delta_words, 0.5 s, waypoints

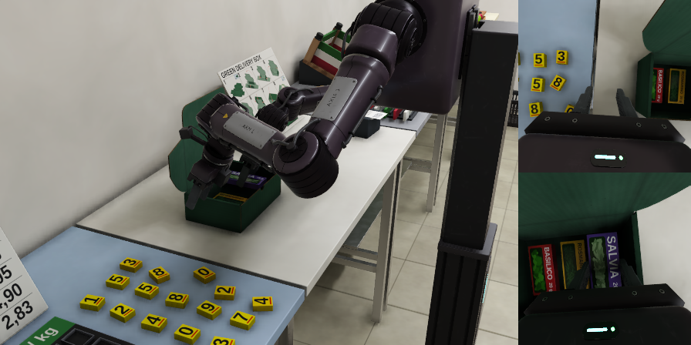R -37 724 1570, -36 92 19, 45 -1 89, 53. L -146 644 1279, -38 90 19, 45 0 90, 44. Base. Camera 783, 0 41 91, 100 0 0

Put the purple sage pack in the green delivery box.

R right 2 down 41 away 2 tipaway 0 close 2 L right 1 up 1 B500500500
